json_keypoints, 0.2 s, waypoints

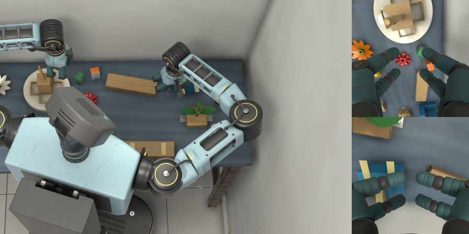R 462 -155 885, 0 0 -100, -50 87 0, 11, tips 19 -13 109, 19 14 108, -19 14 109, -19 -15 108. L 380 200 951, 0 0 -100, 99 13 0, 31, tips 19 24 131, 19 -23 131, -19 -24 131, -19 23 131. Base. Camera -336 -277 2667, 36 4 -93, 29 -96 7
{"right": {"points": [461.7, -155.0, 1005.1, 469.8, -168.7, 885.1, 454.1, -141.5, 885.0], "thumb": [18.6, -13.4, 108.8], "index": [18.6, 14.2, 108.4], "middle": [-18.6, 14.3, 108.6], "ring": [-18.6, -14.5, 108.5]}, "left": {"points": [379.9, 200.6, 1071.2, 405.2, 203.7, 951.2, 354.6, 197.0, 951.2], "thumb": [18.5, 23.8, 130.9], "index": [18.6, -23.5, 131.2], "middle": [-18.6, -23.9, 131.2], "ring": [-18.6, 23.0, 130.7]}, "base": [0.0, 0.0, 0.000]}

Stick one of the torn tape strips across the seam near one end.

{"right": {"points": [459.1, -190.5, 1000.6, 466.8, -205.1, 880.6, 451.8, -176.3, 880.5], "thumb": [18.7, -14.8, 109.7], "index": [18.6, 14.3, 109.1], "middle": [-18.6, 14.9, 109.3], "ring": [-18.6, -14.6, 109.2]}, "left": {"points": [379.8, 200.0, 1071.3, 405.3, 203.3, 951.3, 354.6, 196.6, 951.3], "thumb": [18.5, 23.5, 130.9], "index": [18.6, -23.9, 131.1], "middle": [-18.6, -24.0, 131.4], "ring": [-18.6, 23.2, 130.7]}, "base": [0.1, 0.0, 0.000]}
